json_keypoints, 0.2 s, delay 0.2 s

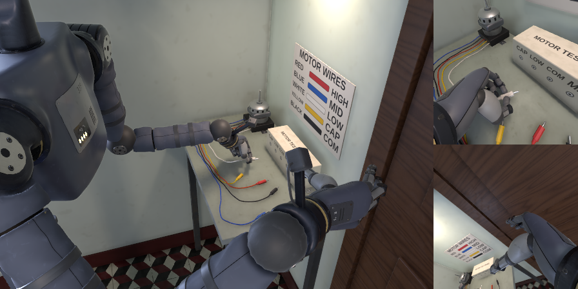R 593 -121 444, 9 96 -26, 100 -10 -1, 96, tips 15 -12 123, 21 106 124, 4 106 125, -13 107 122, -28 104 102. L 488 432 30, 45 -15 -88, -5 -99 15, 1, tips 18 -34 106, 19 -56 108, 7 -44 66, -10 -41 59, -21 -41 53. Camera 413 -597 841, -4 81 -58, 100 3 -2
{"right": {"points": [581.8, -236.4, 475.1, 535.1, -115.4, 444.6, 650.5, -126.7, 443.4], "thumb": [14.9, -12.0, 123.1], "index": [21.1, 105.6, 124.2], "middle": [3.9, 106.3, 125.3], "ring": [-12.5, 106.7, 121.6], "little": [-28.1, 104.4, 102.2]}, "left": {"points": [433.7, 450.2, 135.4, 487.4, 421.6, 31.5, 488.4, 442.3, 28.4], "thumb": [17.9, -34.1, 106.4], "index": [18.8, -55.8, 108.3], "middle": [6.6, -44.3, 65.5], "ring": [-9.6, -40.6, 58.6], "little": [-21.4, -40.7, 53.4]}}

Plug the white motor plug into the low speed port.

{"right": {"points": [581.4, -236.4, 475.0, 534.8, -115.3, 444.5, 650.2, -126.7, 443.3]}, "left": {"points": [456.5, 462.1, 138.1, 516.9, 436.6, 37.1, 512.8, 455.5, 31.8], "thumb": [18.0, -36.2, 105.2], "index": [19.6, -52.7, 106.2], "ring": [-10.6, -41.6, 58.6], "little": [-21.1, -40.8, 53.4]}}
